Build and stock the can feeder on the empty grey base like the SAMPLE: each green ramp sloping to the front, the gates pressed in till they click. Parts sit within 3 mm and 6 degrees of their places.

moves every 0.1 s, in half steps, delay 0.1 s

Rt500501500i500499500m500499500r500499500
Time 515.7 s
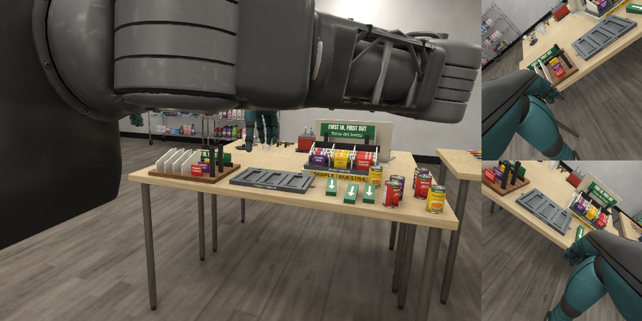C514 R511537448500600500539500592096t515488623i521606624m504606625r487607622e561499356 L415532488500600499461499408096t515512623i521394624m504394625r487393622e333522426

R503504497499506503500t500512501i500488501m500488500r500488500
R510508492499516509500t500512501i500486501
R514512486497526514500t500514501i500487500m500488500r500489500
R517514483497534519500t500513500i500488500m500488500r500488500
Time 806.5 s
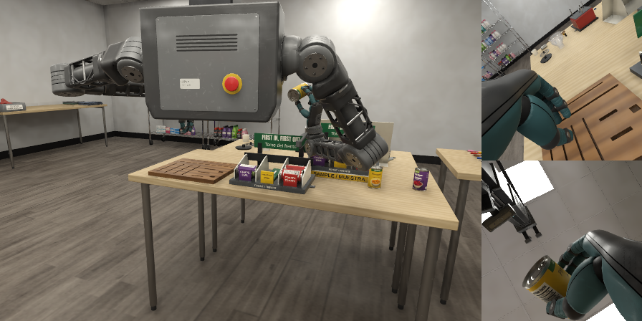C514 R559510573445430544539431439046t514515624i524576625m506576625r490543555e594548484 L439552608505600508460510409016t515469625i524438626m506438626r490460566e355499526

R477506517506488461500
R479510515508490464500
R487506510504494476500
hold
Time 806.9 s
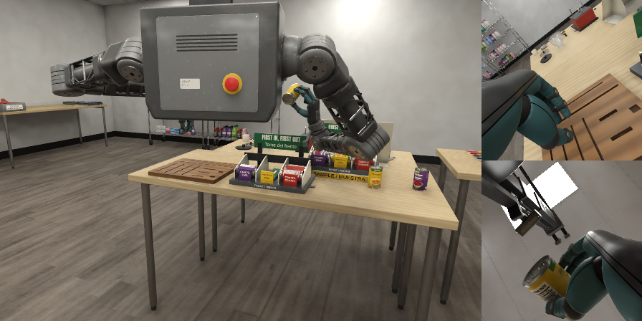C514 R554513577425444537524426437046t515516624i523576625m505576625r490543555e597543492 L439552608505600508460510409016t515469625i524438626m506438626r490460566e355499526

hold
hold
hold
R493506507505496485500
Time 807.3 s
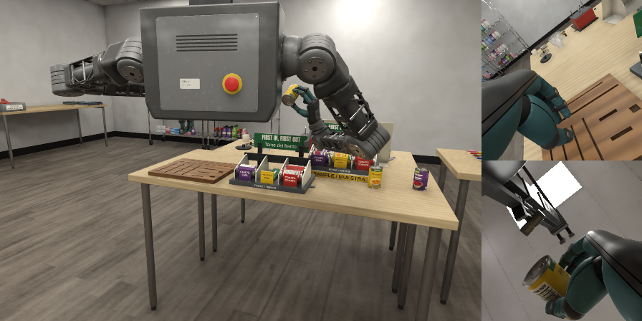C514 R554513577424446536523425438046t515516624i523576625m505576625r490543555e598542492 L439552608505600508460510409016t515469625i524438626m506438626r490460566e355499526

R486512511507492470500
R483514515509490461500
R484518512506490461500
R483520511506490461500
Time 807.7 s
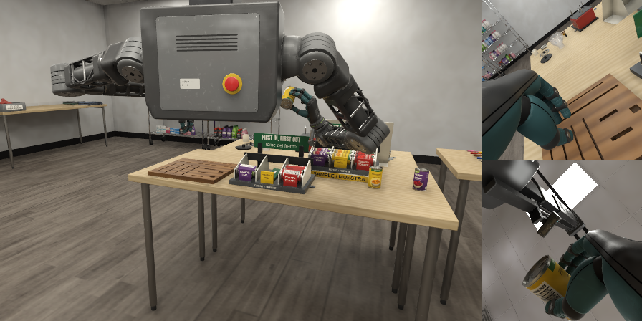C514 R551516578413460530512425435046t515516624i523576625m505576625r490543555e599538497 L439552608505600508460510409016t515469625i524438626m506438626r490460566e355499526

R485522510506490461500
R486522511508492460500t503548481
R487524510508492460500
R488526507508492460500
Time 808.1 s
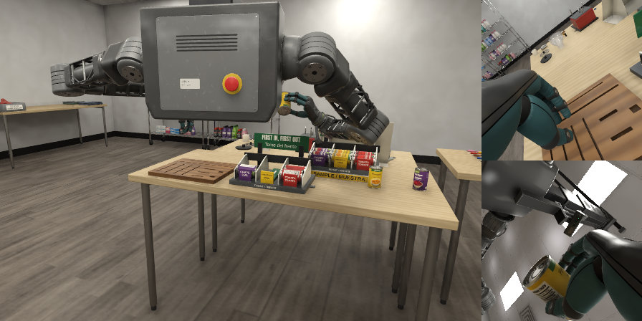C514 R547522580404485523495427432046t515515624i523576625m505576625r490543555e601532502 L439552608505600508460510409016t515469625i524438626m506438626r490460566e355499526

R490528506507490462500
R490528506507490462500
R490528506506492461500
R489530505508492460500
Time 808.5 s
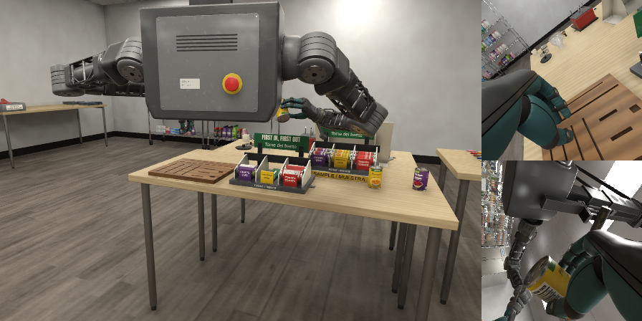C514 R545528581402509517481433428046t515516624i523576625m505576625r490543555e602527507 L439552608505600508460510409016t515469625i524438626m506438626r490460566e355499526

R490530504508492460500
R489532505508492460500
R489532505508492460500
R490532504507492462500
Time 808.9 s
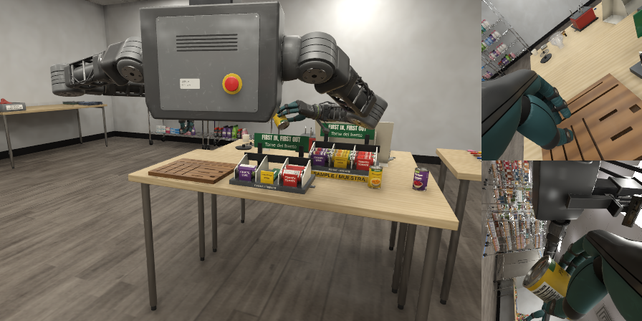C514 R543536582407535513468444423045t515516624i523576625m505576625r490543555e603521511 L439552608505600508460510409016t515469625i524438626m506438626r490460566e355499526

R490532504507492462500
R489534505508492460500
R489532505508492460500
R488532503508492460500
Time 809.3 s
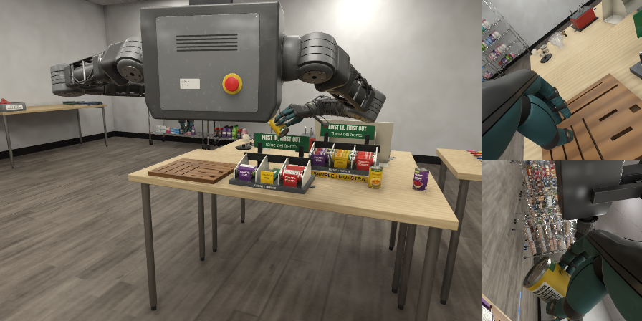C514 R542544583420558510459458419045t515516624i523576625m505576625r490543555e602517514 L439552608505600508460510409016t515469625i524438626m506438626r490460566e355499526

R488534503506492461500
R488534503506492461500
R488534503507492462500
R488534503509490461500
